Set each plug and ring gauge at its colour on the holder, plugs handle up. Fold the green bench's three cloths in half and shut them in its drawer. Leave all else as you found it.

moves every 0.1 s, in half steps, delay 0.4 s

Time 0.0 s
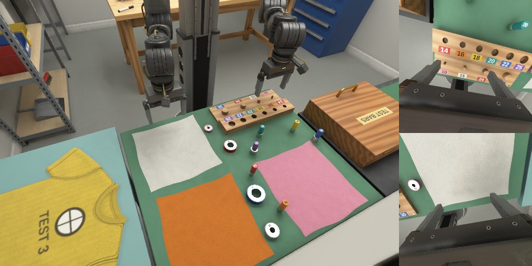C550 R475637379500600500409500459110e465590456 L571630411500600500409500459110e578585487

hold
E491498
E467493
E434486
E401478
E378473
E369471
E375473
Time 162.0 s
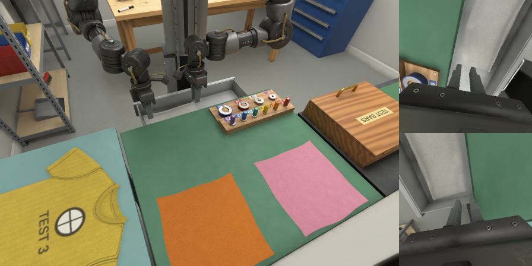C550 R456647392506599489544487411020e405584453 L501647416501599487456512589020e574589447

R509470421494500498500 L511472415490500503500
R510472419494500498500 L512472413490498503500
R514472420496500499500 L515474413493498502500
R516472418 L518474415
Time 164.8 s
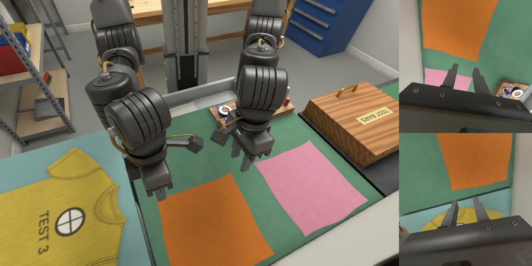C550 R480612298502600495538495408035e453569374 L528612317500600495462505592035e546571397

R511486473502502501500 L512486471503502500500
R505492484 L508492483
hold
L500500500
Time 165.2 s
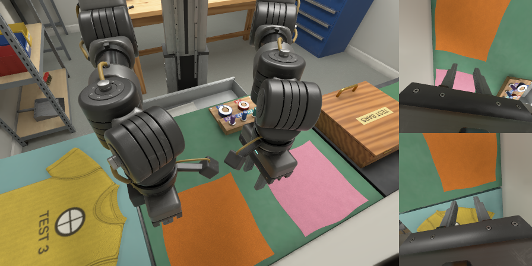C550 R485608287500600500536500407038e455554359 L533608304500600500464500593038e546557383

hold
hold
R500502500 L500504500
R500512500e500514500 L500514500e500514500
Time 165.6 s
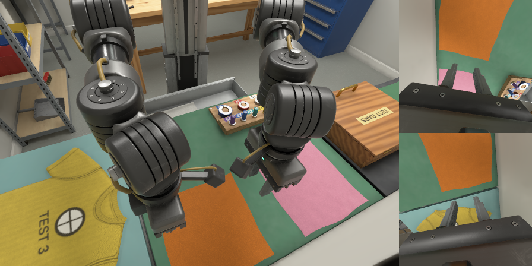C550 R486607284500600500536500407038e456547354 L534607301500600501464499593038e546551378

R500526500e502528501 L500526500e499530502
R500540500e502540501 L500538500e499540502
R501548498e500540500 L501548498e500540500
R502552501e498540499 L500552500e500542500
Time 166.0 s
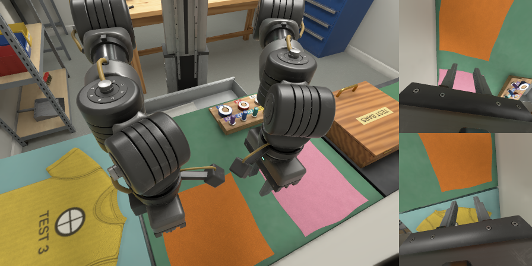C550 R486608284500600500536500407038e456548354 L534608301500600500464500593038e546552378

R500548500e498540499 L500546500e500542500
R500542500e500542500 L500542500e500542500
R500540500e500544500 L500542500e500544500
R502544501e500546500 L499544502e499546502
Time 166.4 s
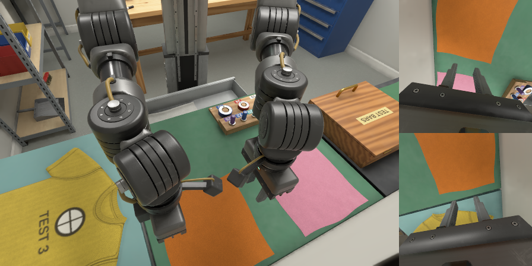C550 R486616284500600500536500407038e456554354 L534616301500600500464500593038e546558378

R500544500e500544500 L500544500e499546502
R500544500e500544500 L500546500e500544500
R500540500e500544500 L500542500e500544500
R500542500e502544501 L500540500e500544500
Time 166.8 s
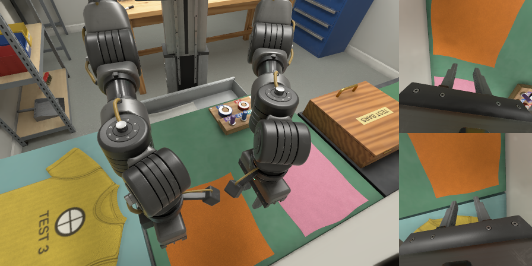C550 R486626284500600500536500407038e456563354 L534626301500600500464500593038e546567378

R500542500e502544501 L500542500e500544500
R500544503e500544500 L500542500e500546500
R500536500e500546500 L500536500e502546501
R498524499e502538501 L502524501e502538501
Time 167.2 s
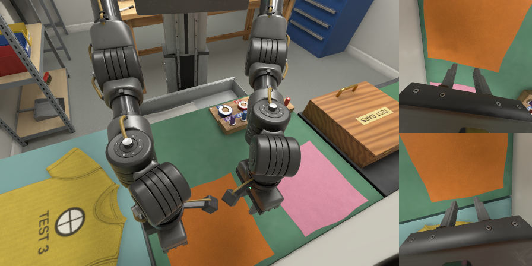C550 R486635283500600500536500407038e456572353 L534635301500600500464500593038e546577378

R500510500 L502512501
hold
L499500502
hold
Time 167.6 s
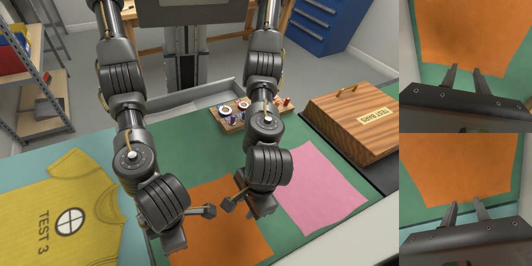C550 R486644283500600500536500407038e456584354 L534644301500600501464499593038e546588378

hold
R500510500 L500508500
R500516503 L500516503
R500522503 L502522504
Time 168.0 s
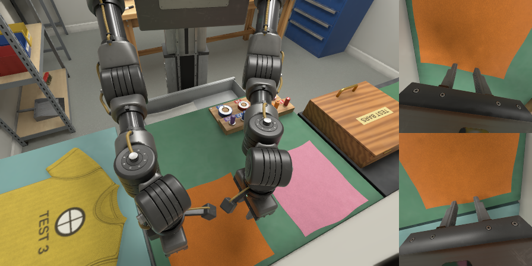C550 R486644284500600500536500407038e456584354 L534644301500600500464500593038e546589378

R500524503 L502524504
R499524502 L502524504
R499522502 L500522503
R500520503 L500520503
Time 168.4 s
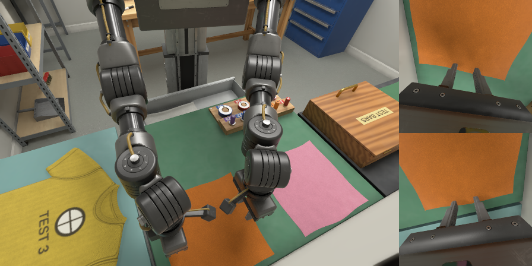C550 R486646284500600500536500407038e456584354 L534646302500600500464500593038e546589378

R502514501 L500516503
R502512501 L502512501
R500508500 L502508501
L500504500
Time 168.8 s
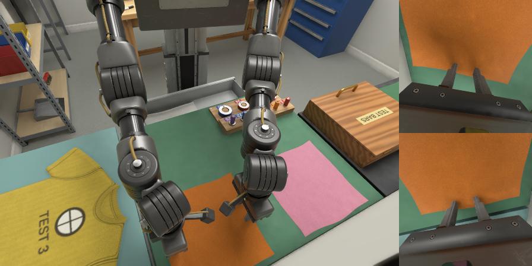C550 R486651284500600500536500407038e456584353 L535651302500600501464499593038e546590379

hold
R500504500
hold
hold
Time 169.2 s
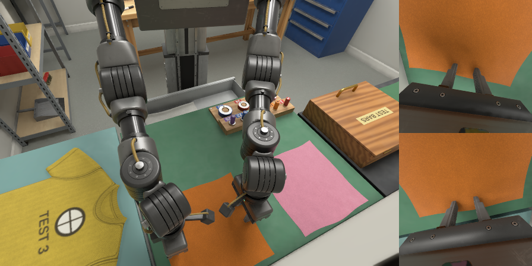C550 R486653284500600500536500407038e456584353 L535653303500600500464500593038e546590379

L500504500500500500500
R500506500500500500495 L500504500500500500495
hold
L500504500500500500495
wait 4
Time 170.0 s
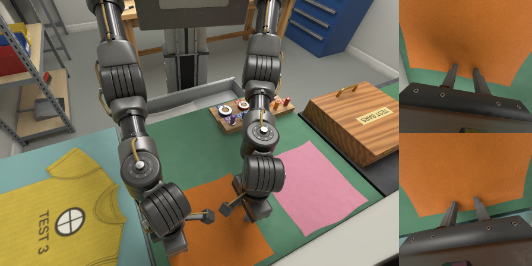C550 R486653284500600500536500407038e456583353 L535653303500600500464500593033e546590379

hold
R500506500501500498494 L501504498500500500495
hold
R500506500500500500500
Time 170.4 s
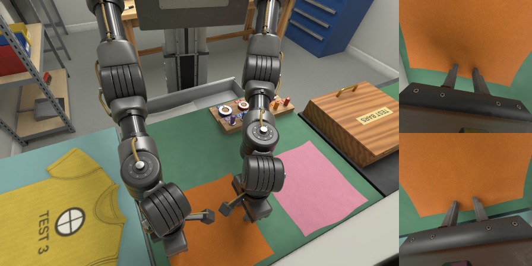C550 R486653284500600500536500407034e456583353 L535653303500600500464500593033e546590379

hold
hold
hold
R500506500500500500496 L500504500500500500495
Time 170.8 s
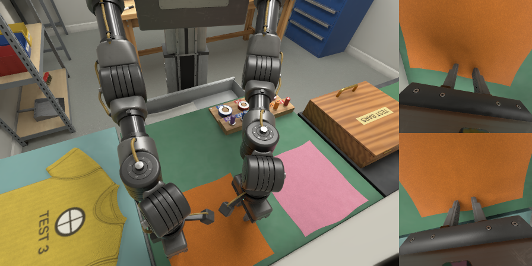C550 R486653284500600500536500407028e456583353 L535653303500600500464500593028e546590379

hold
hold
hold
R500506500501500498494 L501504498500500500495
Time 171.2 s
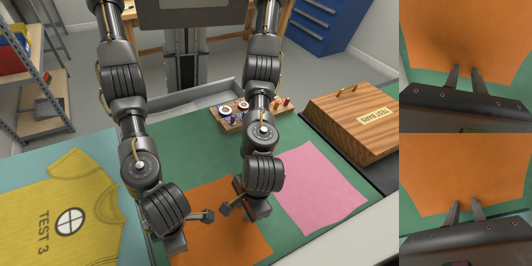C550 R486653284500600500536500407028e456583353 L535653303500600500464500593024e546590379

hold
R500506500500500500500
hold
R500506500500500500495 L501504498500500500495
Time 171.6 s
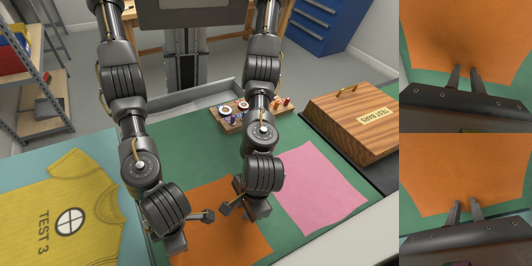C550 R486653284500600500536500407019e456583353 L535653303500600500464500593019e546590379

hold
hold
hold
R501506498500500500495 L501504498500500500494
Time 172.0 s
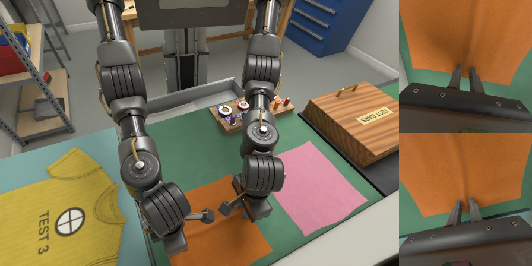C550 R486653284500600500535500407015e456584353 L535653303500600500464500593014e546590379

hold
R500506500500500500497 L500504500502500501497
hold
R500506500501500498497 L500504500500500500497
hold
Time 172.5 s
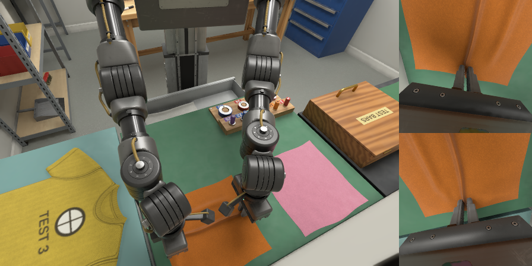C550 R486653284500600500535500406009e456583353 L535653303500600499464501593007e546590379

hold
R500506500500500500504 L501504498500500500504
hold
hold
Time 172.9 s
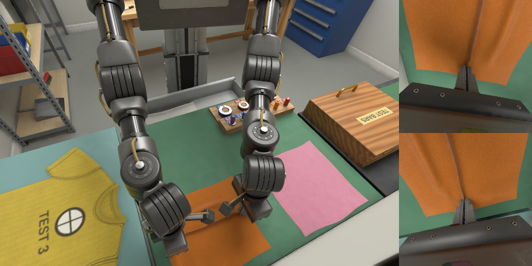C550 R486653284500600500535500406002e456583353 L535653303500600499464501593002e546590379

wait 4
R500504500 L500502500
R500494500e500490500 L500492500e498486499
R500480500e500474500 L501478498e500470497
R500462500e500460500 L501460498e500456497
R499448502e500458500 L500450503e500454500
R499440502e499456502 L500440503e500454500
R499446502e499456502 L502444501e501454498
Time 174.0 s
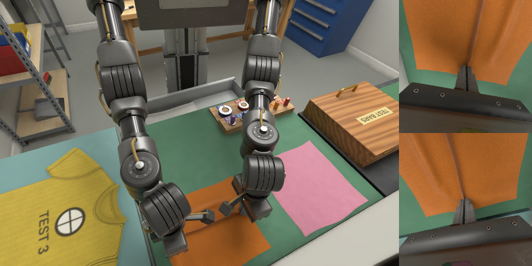C550 R486653284500600500535500406002e456583353 L535653303500600500465500594002e546590379

R500450500e500454500 L501450498e501452498
R500456500e500454500 L500456500e500452497
R500454500e500454500 L500454500e500452497
R499452502e498454499 L499454502e501454498
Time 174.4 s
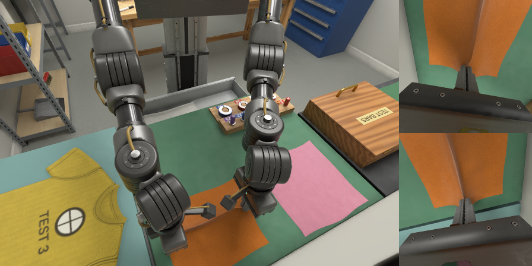C550 R486643284500600500535500406002e456574353 L535643303500600499465500593002e546581380

R499452502e498454499 L502452501e501454498
R500456500e500454500 L502456501e498454499
R500458500e501454498 L500456500e500452497
R500456500e500454500 L500456500501500498500e500452497
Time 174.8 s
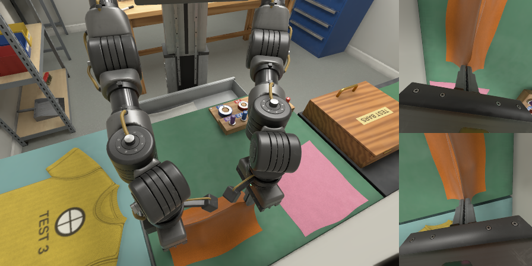C550 R486633284500600500535500406002e456564354 L535632302500600499464500593002e546571379

R500460500e500454500 L502460501e501454498
R500470500e501454498 L499470502e498456499
R500484500e500470497 L500484500e500474500
Le500492500
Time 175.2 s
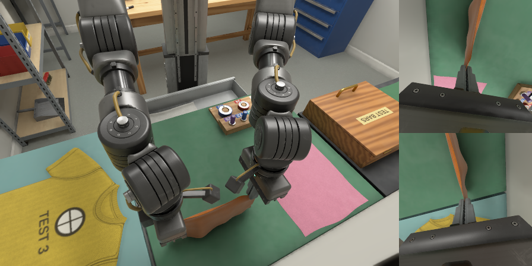C550 R486623284500600500535500406002e456555354 L535623302500600499464500593002e546561379

hold
L500500500
hold
hold
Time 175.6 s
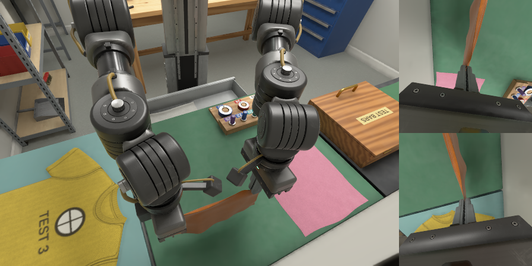C550 R486617284500600500535500406002e456546353 L534616303500600500464500593002e546552379

hold
hold
hold
hold
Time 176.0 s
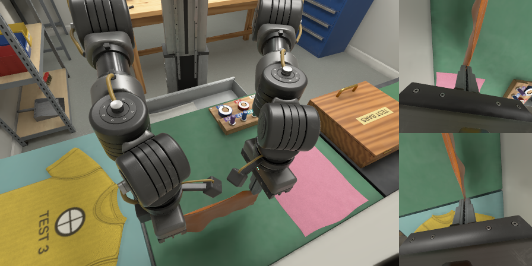C550 R486617284500600500535500406002e456546353 L535617302500600500464500593002e546553379

hold
hold
hold
hold
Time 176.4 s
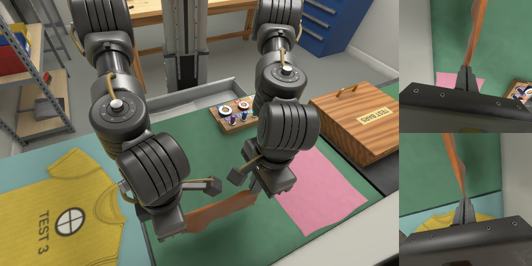C550 R486617284500600500535500406002e456546353 L535616302500600500464500593002e546553379

hold
hold
hold
hold
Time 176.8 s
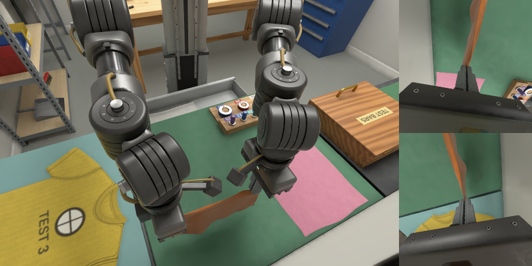C550 R486617284500600500535500406002e456546353 L535616303500600500464500593002e546553379

hold
hold
R497500508 L499500507
R496500515498500499500 L495500516497498500500
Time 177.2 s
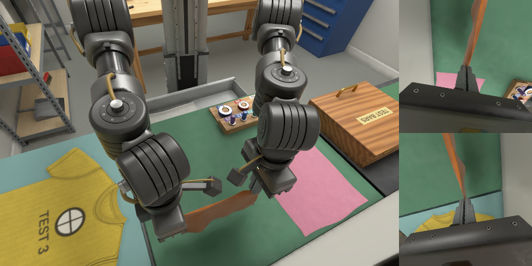C550 R486617284500600500535500406002e456546353 L535616303500600500464500593002e546553379

R493502522497498500500 L492502524
R492502527496498499500 L491502528497498500500
R491502531 L490502533494498501500
R489504534497498498500 L488502539494498501500
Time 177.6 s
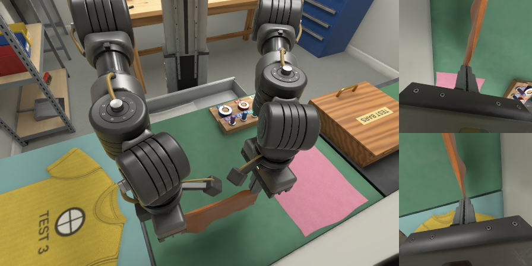C550 R486617284500600500535500407002e456547354 L534616303500600500464500593002e546554380

R488502539494498498500 L487504543494498501500
R486504545494498498500 L486504547494498501500
R486504550494498498500 L484504553494498501500
R485504552494496498500 L481504556492498501500
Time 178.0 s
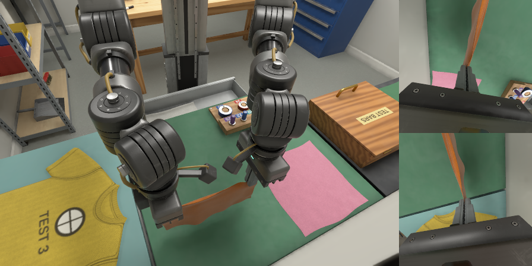C550 R485617290501600498536497407002e453558361 L533617309500600497463503593002e546562387

R484504553494496498500 L482504559492498501500
R484504553494498498500 L483504558493496499500
R484504553494498498500 L481504556493496499500
R484504553494496498500 L481506556493496502500
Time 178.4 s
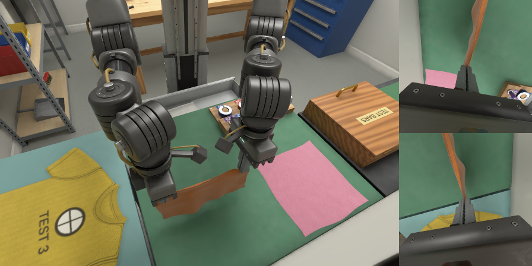C550 R481618300503600493538492408002e452572376 L529617320499600491461508592002e548574401

R484504553494496498500 L481506556493498502500
R484504553494498498500 L483506558492498501500
R485504555496498499500 L484504559493498499500
R486506557e495522565 L484504559496498502500
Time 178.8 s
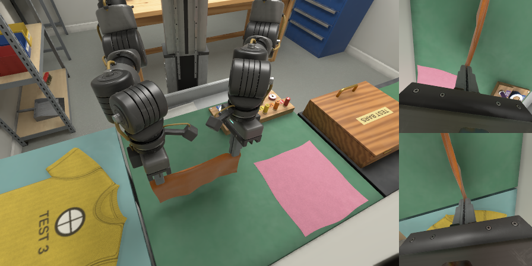C550 R478618310505599488539487409002e451578386 L525618330500599485459513590002e550580410

R484506559498500499500e491520567 L484506559496500502500
R484506559e491518567 L484506559496500502500
R486504557498500499500e488516564 L484504559494500501500
R486504560497500500500 L486504560
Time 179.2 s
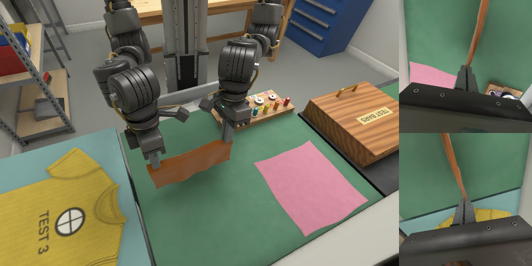C550 R474619323507598484541482411002e451585403 L521619344500598479458519589002e556586423

R486504560 L487504559496500502500
R486506560498500499500 L484506559496498502500
R486506557 L484504559494498501500e545498510
R484506559498500499500 L486504557e548496504
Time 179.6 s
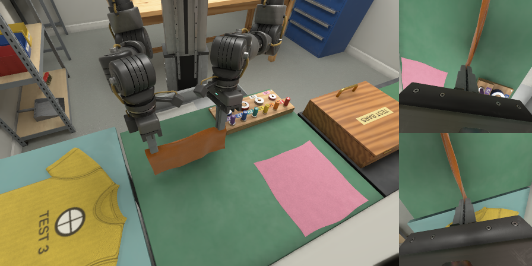C550 R471620335508598483541481411002e449589417 L517620357499597476457522588002e563588431

R486504557e475504564 L486504557496500502500
R486504560498500499500e467502565 L484504559496500502500
R486504560e474498566 L486504560
R486506560e484494563 L487504559497500500500
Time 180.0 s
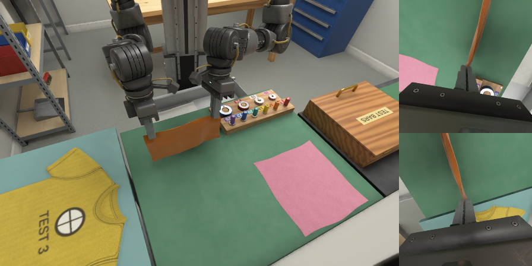C550 R468621346509598481541479411002e448589427 L514621368499596472456524587002e570588434

R486506560502500501500e487492559 L486504560500500500500
R488504561505500504500 L486504560
R488504561506500502500 L488504561504502501500
R488504561506500502500 L489504560
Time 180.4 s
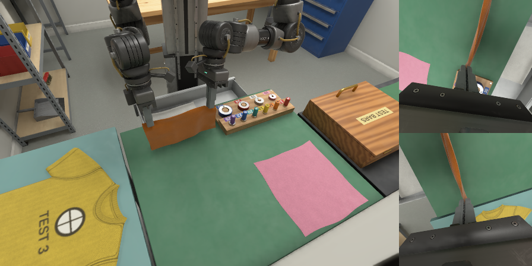C550 R464622360509598480541478411002e442589444 L511622382498595470456526586002e581586432

R489504563506500502500 L488504561504500498500
R488504561506500502500 L488502561504500498500
R488504561506500502500 L488502561
R488504561506500502500 L489504563504500501500
